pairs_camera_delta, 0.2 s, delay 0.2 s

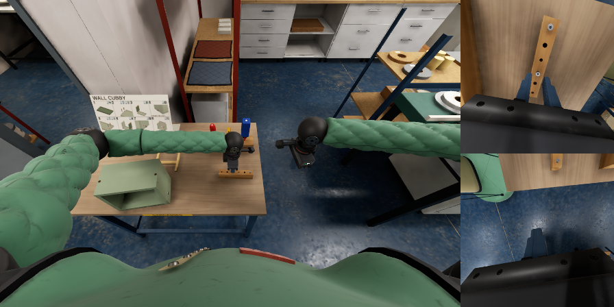R 256 50 718, 0 58 82, -14 -81 57, 0. L 13 74 893, 0 57 82, -2 82 -57, 23. Base. Head 0 54. Camera 859, 0 -57 -82

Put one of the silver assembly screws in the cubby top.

R: position x=+0 y=+0 z=+0 grip=+1 | L: position x=+0 y=+14 z=+20 | base forward=+0 left=+0 turn_left=+0.0
